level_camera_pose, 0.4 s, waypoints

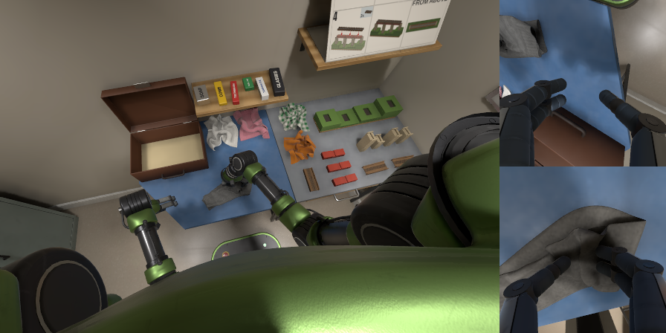R -60 911 321, 12 99 2, 98 -13 15, 32, tips 0 -24 145, 12 24 146, -12 24 146. L -342 853 204, 29 89 34, -83 41 -38, 42, tips 0 30 145, 12 -29 147, -12 -29 146. Base. Camera 939, 0 91 41, 100 0 0
R485728330512599502598487515032t500500500i500500500m500500500 L415713301529589534417541462042t500500500i500500500m500500500 B500500500

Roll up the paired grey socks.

R486728330512599502598488515007t500517494i500489497m500488497 L415713301529589534417541462041m500501500
